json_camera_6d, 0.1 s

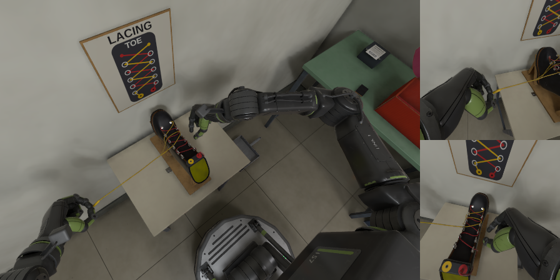R -51 -25 670, -35 68 65, -49 -72 49, 5, tips 15 32 124, 15 62 126, 6 44 74, -10 40 66, -21 39 59. L -307 176 544, 32 7 94, 69 66 -29, 0, tips 18 -38 106, 20 -51 108, 7 -44 68, -9 -41 61, -21 -40 55. Base. Camera 800, 11 -42 -90
{"right": {"position": [-0.051, -0.025, 0.670], "rotation": [-0.795, 0.147, -0.588, -0.493, -0.721, 0.486], "gripper": 0.005, "thumb": [0.015, 0.032, 0.124], "index": [0.015, 0.062, 0.126], "middle": [0.006, 0.044, 0.074], "ring": [-0.010, 0.040, 0.066], "little": [-0.021, 0.039, 0.059]}, "left": {"position": [-0.307, 0.176, 0.544], "rotation": [0.647, -0.744, -0.168, 0.690, 0.664, -0.286], "gripper": 0.000, "thumb": [0.018, -0.038, 0.106], "index": [0.020, -0.051, 0.108], "middle": [0.007, -0.044, 0.068], "ring": [-0.009, -0.041, 0.061], "little": [-0.021, -0.040, 0.055]}, "base": [0.000, 0.000, 0.000]}

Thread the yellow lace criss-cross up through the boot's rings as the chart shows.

{"right": {"position": [-0.038, -0.030, 0.676], "rotation": [-0.719, 0.068, -0.692, -0.489, -0.756, 0.435], "gripper": 0.006, "thumb": [0.015, 0.032, 0.125], "index": [0.015, 0.062, 0.126], "middle": [0.006, 0.043, 0.074], "ring": [-0.010, 0.040, 0.066], "little": [-0.022, 0.040, 0.060]}, "left": {"position": [-0.339, 0.201, 0.517], "rotation": [0.617, -0.745, -0.254, 0.687, 0.668, -0.287], "gripper": 0.000, "thumb": [0.018, -0.040, 0.105], "index": [0.020, -0.048, 0.106], "middle": [0.007, -0.044, 0.068], "ring": [-0.010, -0.041, 0.061], "little": [-0.021, -0.040, 0.054]}, "base": [0.000, 0.000, 0.000]}
